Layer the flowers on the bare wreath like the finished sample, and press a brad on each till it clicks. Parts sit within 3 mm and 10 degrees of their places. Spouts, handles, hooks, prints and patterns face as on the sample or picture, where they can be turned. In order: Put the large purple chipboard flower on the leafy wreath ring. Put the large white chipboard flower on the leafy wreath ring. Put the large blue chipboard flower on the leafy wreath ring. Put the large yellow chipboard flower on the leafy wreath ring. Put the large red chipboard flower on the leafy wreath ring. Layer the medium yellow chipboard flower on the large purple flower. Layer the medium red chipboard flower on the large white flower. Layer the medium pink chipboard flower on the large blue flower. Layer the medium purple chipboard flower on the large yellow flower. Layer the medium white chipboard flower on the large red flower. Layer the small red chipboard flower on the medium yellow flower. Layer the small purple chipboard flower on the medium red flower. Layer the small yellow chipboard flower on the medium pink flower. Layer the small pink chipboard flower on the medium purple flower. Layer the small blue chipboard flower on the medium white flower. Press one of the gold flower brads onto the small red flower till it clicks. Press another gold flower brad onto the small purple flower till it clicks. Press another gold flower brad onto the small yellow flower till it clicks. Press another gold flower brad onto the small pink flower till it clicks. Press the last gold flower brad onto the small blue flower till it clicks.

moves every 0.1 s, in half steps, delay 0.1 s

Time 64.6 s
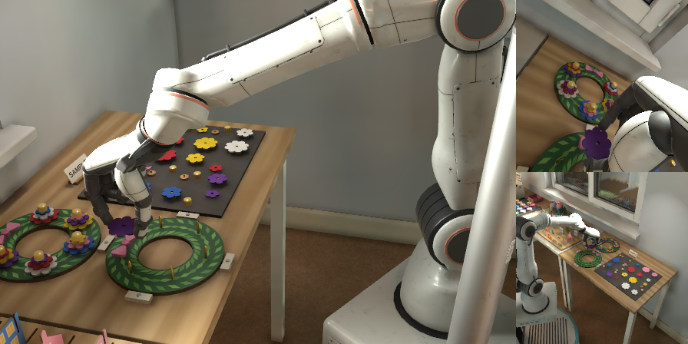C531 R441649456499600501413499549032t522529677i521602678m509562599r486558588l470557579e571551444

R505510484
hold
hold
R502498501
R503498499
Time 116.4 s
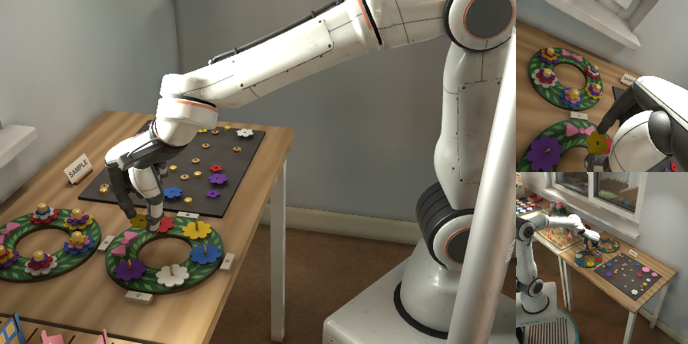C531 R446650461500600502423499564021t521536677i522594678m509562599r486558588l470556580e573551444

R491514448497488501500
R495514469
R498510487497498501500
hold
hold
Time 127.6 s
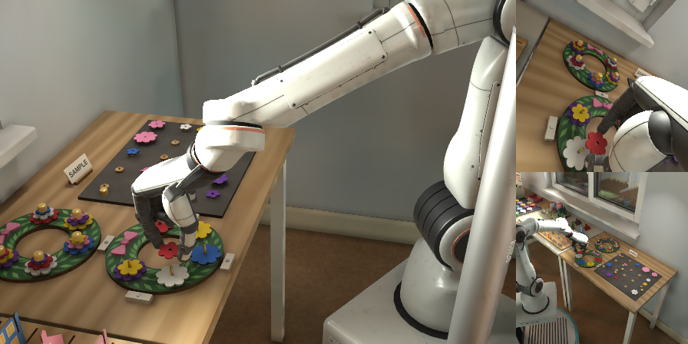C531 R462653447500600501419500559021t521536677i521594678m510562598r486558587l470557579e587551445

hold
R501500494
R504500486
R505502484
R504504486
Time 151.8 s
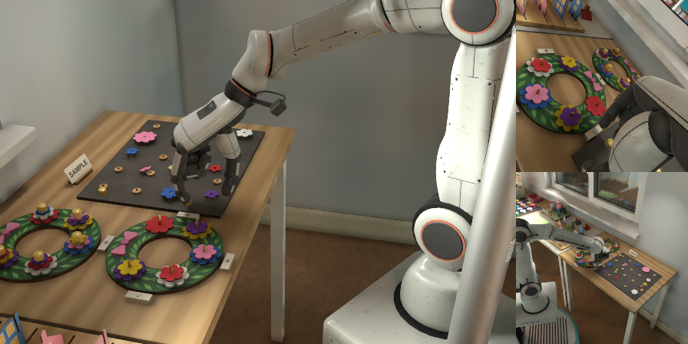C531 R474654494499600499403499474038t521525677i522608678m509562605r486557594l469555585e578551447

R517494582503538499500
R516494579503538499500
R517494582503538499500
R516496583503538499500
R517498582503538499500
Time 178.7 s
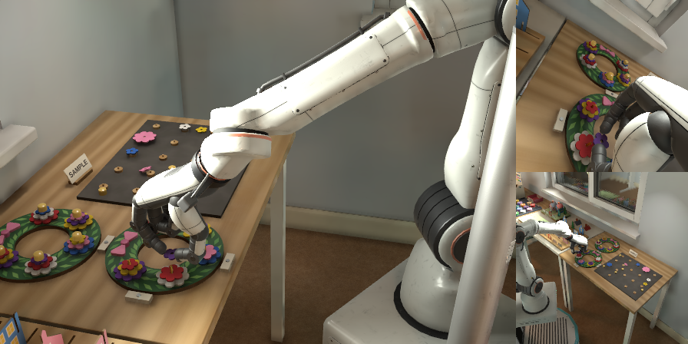C531 R463657445500600500413500550009t525543655i525585657m509562598r486558587l469557579e588551445

R496506491
R500508493
R502508497
R500506500
R502508501
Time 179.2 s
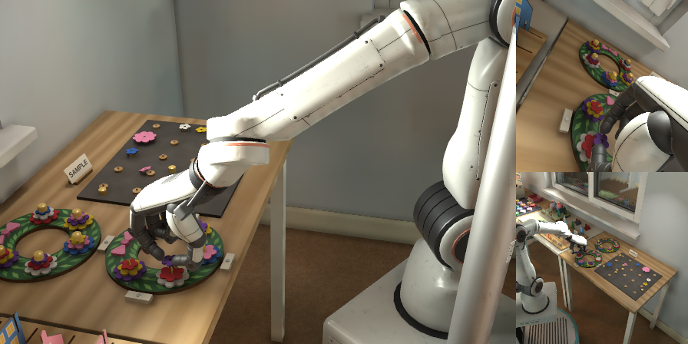C531 R462659443500600500414500551009t525543655i525585657m509562598r486558587l469557579e586551445

R502512501
R502514501
R502514501
R502512501
R502508501
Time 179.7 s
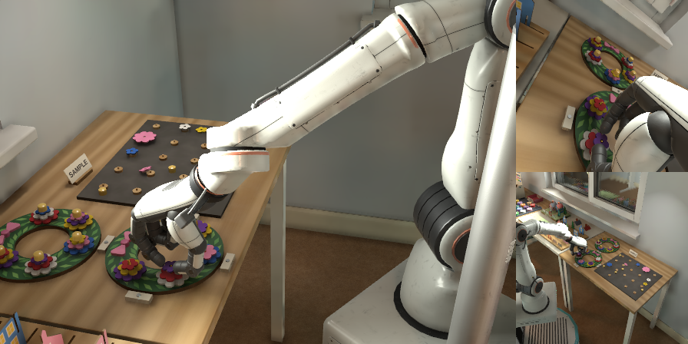C531 R462662443500600500414500550009t525543655i525585657m509562598r486558587l469557579e584551445

R502504501
hold
hold
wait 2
Rt500501500i500499500
Rt500499500i500501500
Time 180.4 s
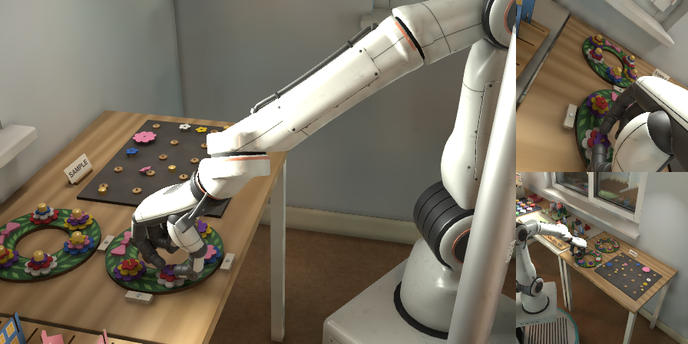C531 R462664443500600500414500550009t525543655i525585657m509562598r486558587l469557579e584551445

Rt500498500i500502500
Rt500497500i500503500
Rt500494500i499508500m500500502r500500502l500499502
Rt499492500i499511500m500500505r500500503l500500502
Rt499495500m500500506r500499504l500500502
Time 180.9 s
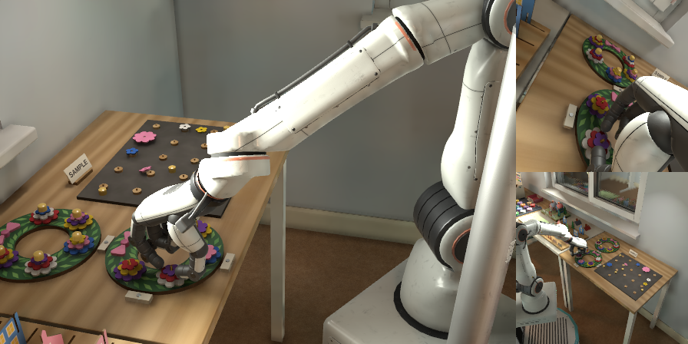C531 R462664443500600500414500550017t525539655i525591657m509562599r486558588l469556580e584551445

Ri499504500m500500505r500500503l501500502
Rr500500503l501499503
Rl501499503
Rr500500502
R501494503m500500501
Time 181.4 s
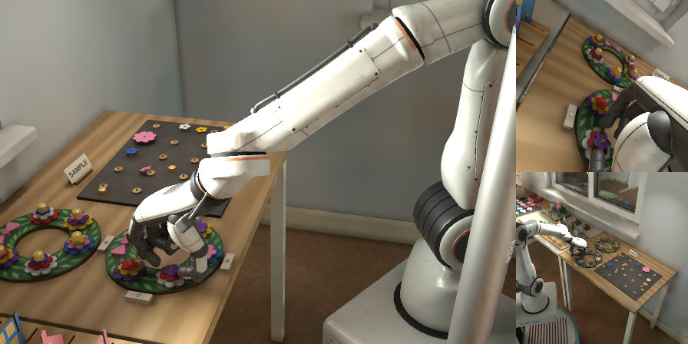C531 R462664443500600500414500550024t524535655i524598657m509562605r486557593l470555584e584551445

R500486507
R501482522
R502484545
R502486568500504500500
R500486591500510500500
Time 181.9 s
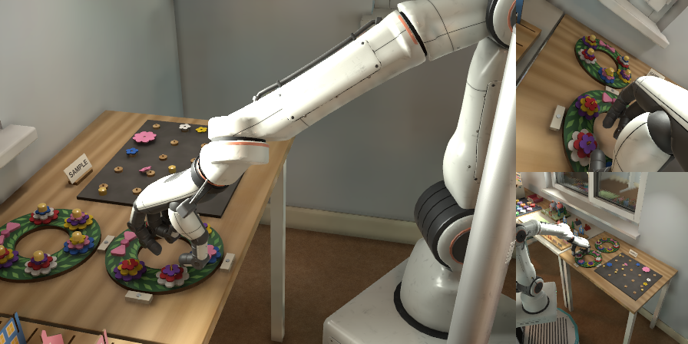C531 R462661450500600500414500551023t524535655i524598657m509561606r486557594l470555584e586551445

R500488604500514500500
R501492609502516501500
R502494612502516501500
R503494610502516501500
R503496610503518499500
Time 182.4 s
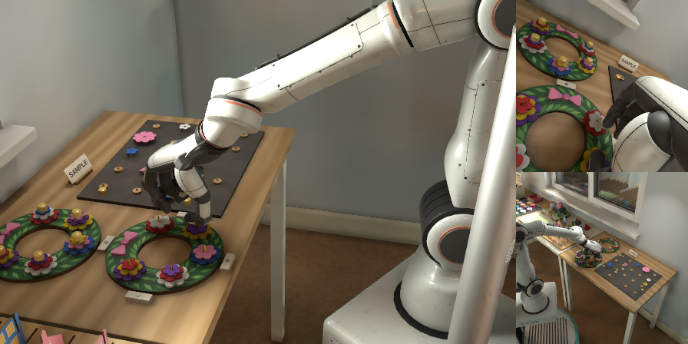C531 R462658478500600499421501561023t524535655i524598657m509561606r486557594l470555584e584551444

R501498609503518499500
R500498611504516500500
R501496609503516502500
R501496609503518502500
R502498612503518499500
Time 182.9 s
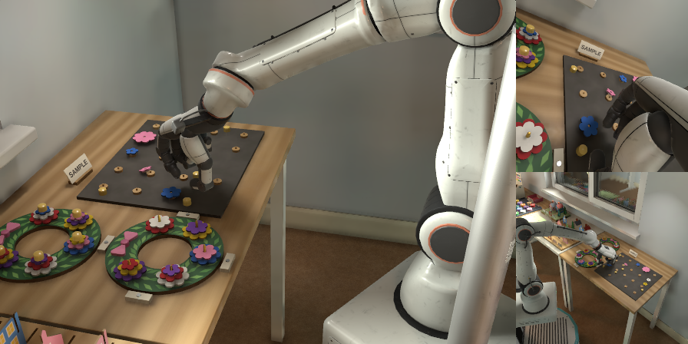C531 R462658508500600498431501573023t524535655i524598657m509561606r486557594l470555584e575551447

R503500610503516499500
R501502609504516500500
R500502611504518500500
R501502609503518499500
R501502609502516501500
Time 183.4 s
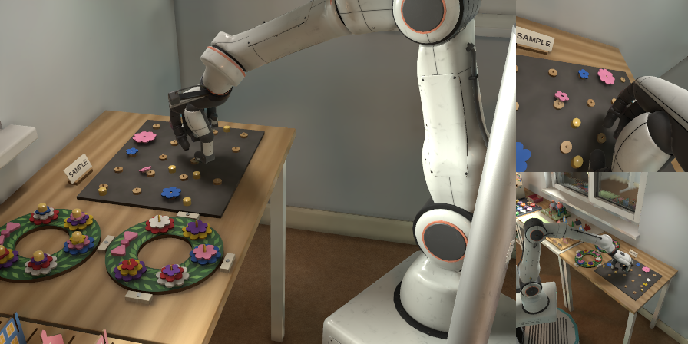C531 R462659538500600499444501583023t524535655i524598657m509561606r486557594l470555584e564553457

R500502611503518502500
R501504609504518500500
R501506609504516500500
R501508605504516500500
R499510592503514502500
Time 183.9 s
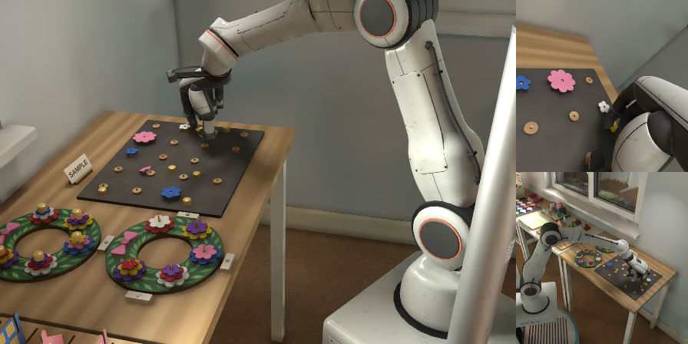C531 R463660568500600499457501590023t524535655i524598657m509561606r486557594l470555584e553560471

R501510570502508501500
R501512547503504499500
R499510525
R498504508
R500500500
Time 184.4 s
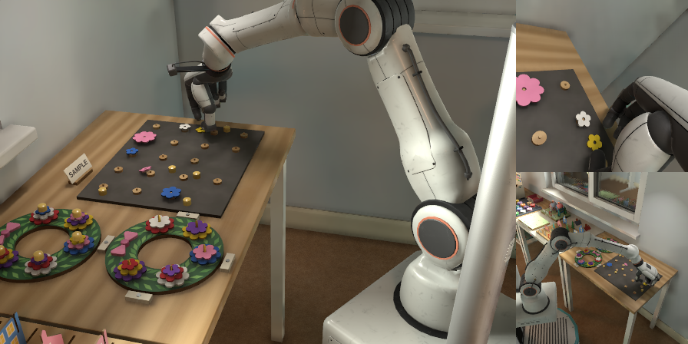C531 R463663582501600499462501592023t524535655i524598657m509561606r486557594l470555584e547566481

hold
hold
hold
R501508498t500503500i500497500
R499516497t501506500i501495500
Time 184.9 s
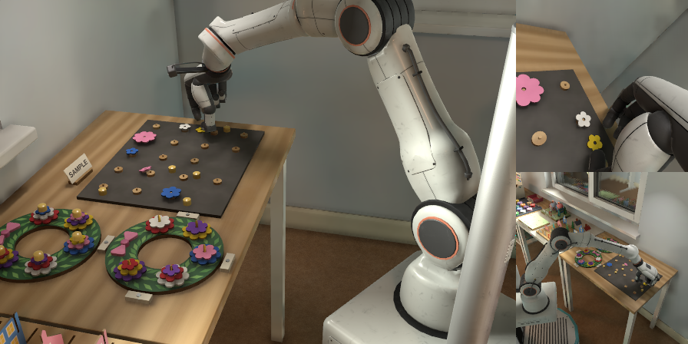C531 R463664582500600500462500592023t524535655i524598657m509561606r486557594l470555584e547566481

R498520499i501495500
R500514500t500503500i501495500
R503508499t500502500i501495500
Ri501495500
Rt500502500i500495500
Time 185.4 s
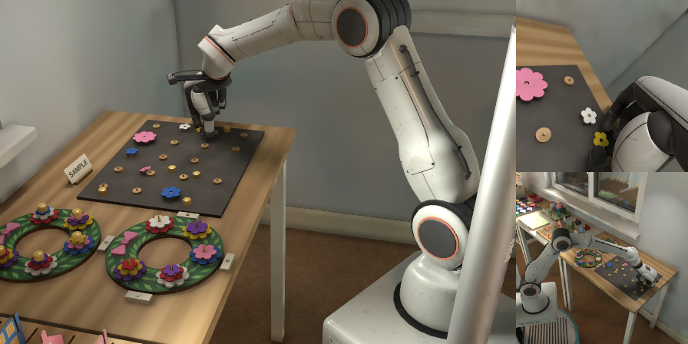C531 R462668582501600500462500592013t525541655i525590657m509561606r486557594l470555584e546567482

Rt500503500i500495500
Rt500504500i500495500
Rt500500499i500498499m500500499
Rt500501499m500500497r500500497l501500498
Rm500500496r500500496l501501497
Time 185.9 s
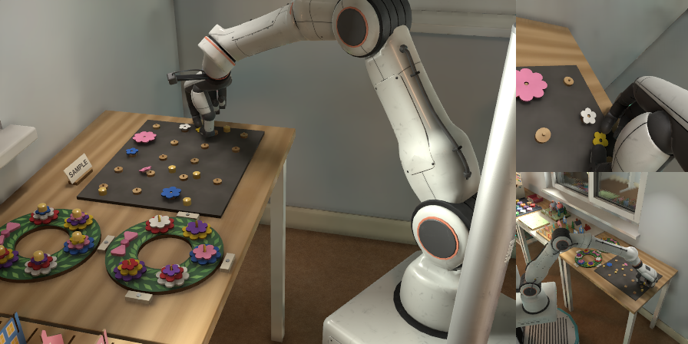C531 R462668582500600500462500592010t524543655i525586657m509561605r486557594l470555584e546567482

Rt500503499i500497499m500500496r500500496l501501496
R501496498m500500496r500501496l500501497
R501488498
R501478494
R503470479
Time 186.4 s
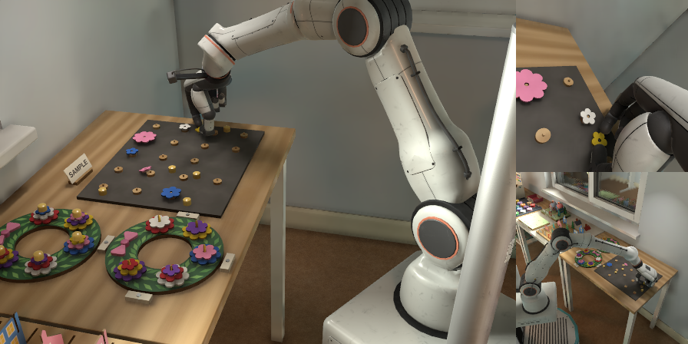C531 R462666582500600500462500592009t524543654i525585657m509562599r486558588l469557580e546567482

R506466457m500501499r500500499l501500499
R510464432
R512466412500498500500
R513474401
R514480392498496499500
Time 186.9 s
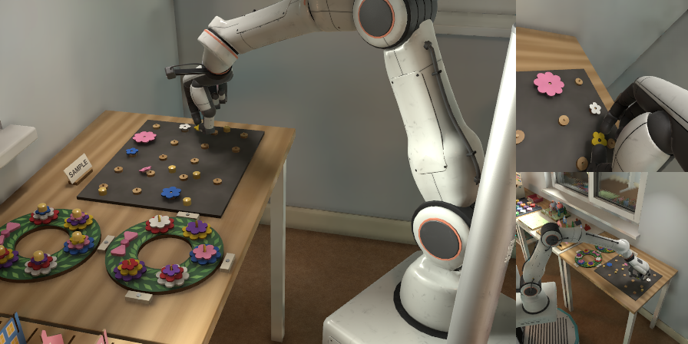C531 R464658565500600501461499592009t524543654i525585657m509562598r486558587l470557579e552560471

R514484392
R514488392498498499500
R514490392497498501500
R514492392496496500500
R512492391497496498500
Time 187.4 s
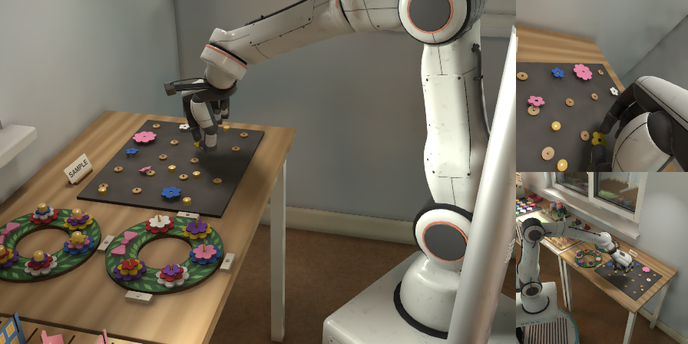C531 R467654536499600501459498591009t524543654i525585657m509562598r486558587l470557579e565553455

R512494391
R512496391498498499500
R513498394497496498500
R514498392
R515500391496496500500
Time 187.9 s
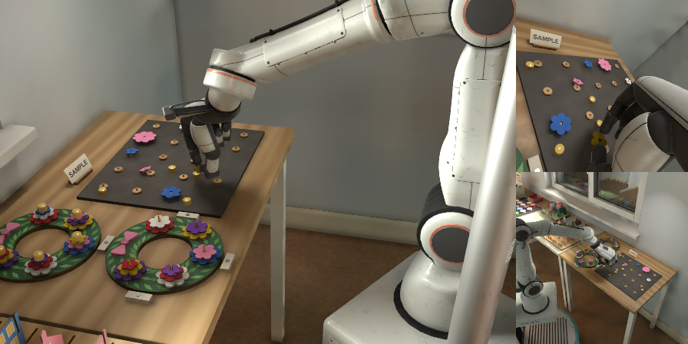C531 R470653507500600501457499590009t524543654i525585657m509562598r486558587l470557579e579551445

R515502391
R514502392
R511504393497496498500
R511508393
R511510405
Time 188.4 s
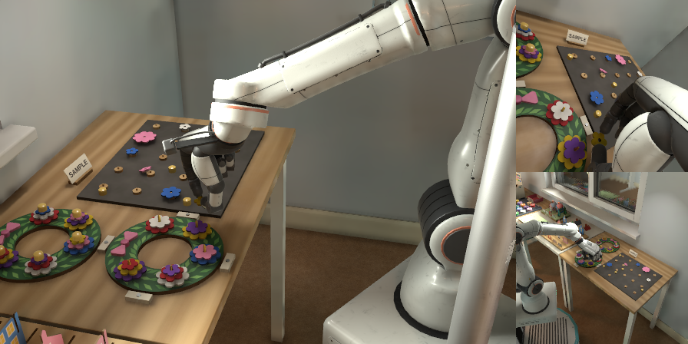C531 R474654478499600502455498589009t524543654i525585657m509562598r486558587l470557579e589551444

R511510418497498498500
R508514442
R504514465
R502508485
R500502496
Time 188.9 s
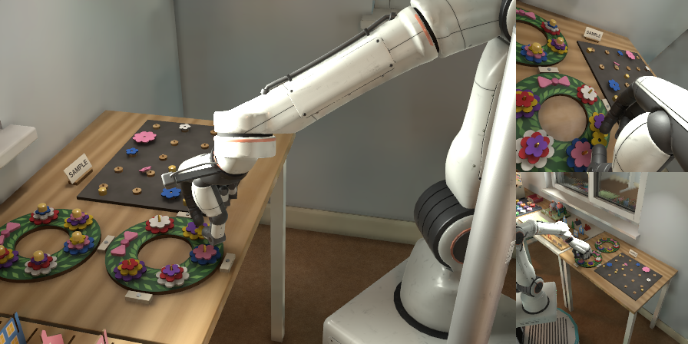C531 R476657462500600501454499589009t524543654i525585657m509562598r486558587l470557579e590551445

hold
hold
R503500495
R504500489
R504502486
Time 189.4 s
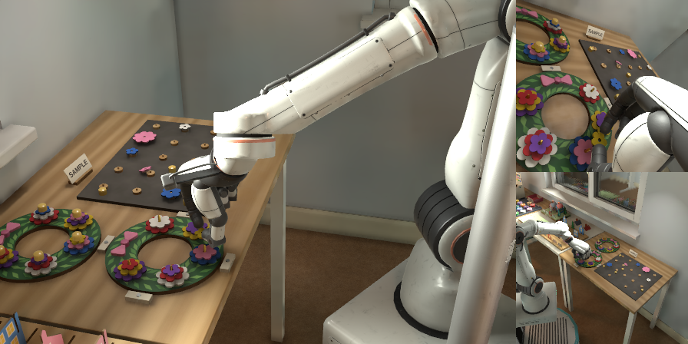C531 R476657461500600500454500589009t524543654i525585657m509562598r486558587l470557579e590551445

R504504489
R502506492
R503506495
R501506498
R502506501
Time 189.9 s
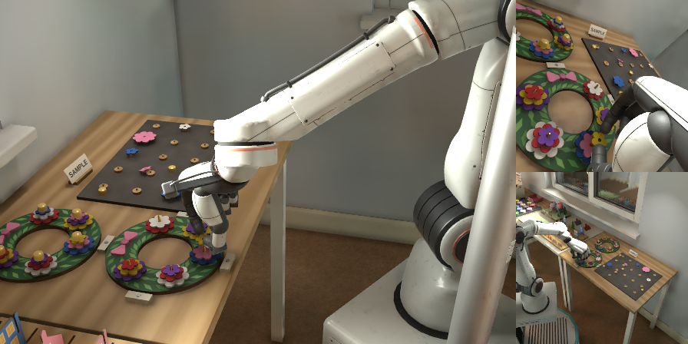C531 R476659458500600500454500589009t524543654i525585657m509562598r486558587l470557579e589551446

R502508501
R502510501
R502512501
R502514501
R502514501
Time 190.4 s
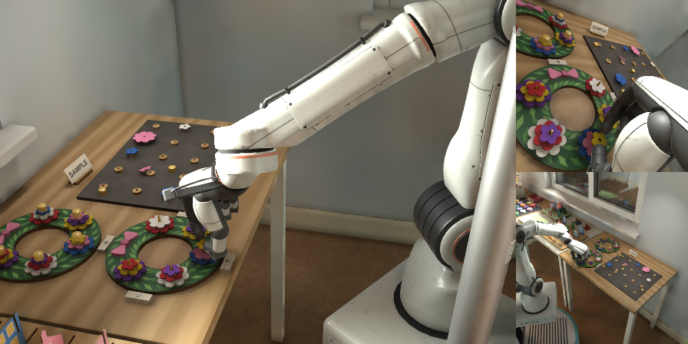C531 R476662458500600500454500589009t524543654i525585657m509562598r486558587l470557579e588551445

R500510500
hold
R502500501
hold
hold
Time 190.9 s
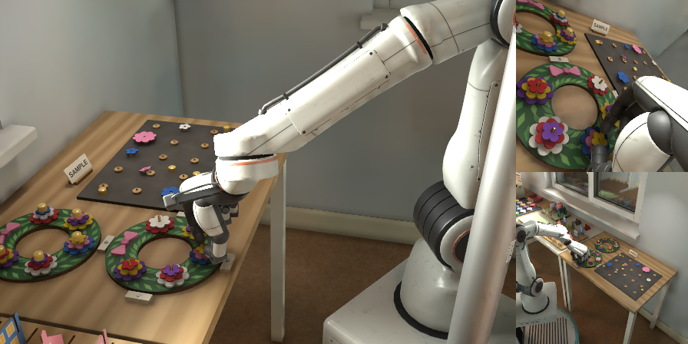C531 R476664458500600500454500589009t524543654i525585657m509562598r486558587l470557579e586551445

hold
Rt500501500i500499500
Rt500499500i500501500
Rt500498500i500502500
Rt500497500i500503500
Rt500494500i499509500m500500503r500500503l500500502
Rt499491501i498511499m500499505l500499503
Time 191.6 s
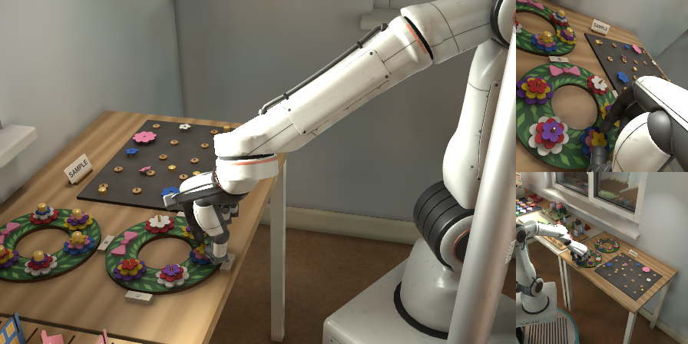C531 R476664458500600500454500589013t524541654i525588657m509562598r486558587l470557579e586551445

Rt500495500m500499506r500500503l500498504
Rt500498500r500500503l501499503
Ri500501500r500500503l501500503
R502496501m499500501
R501488503r500499502l500500501
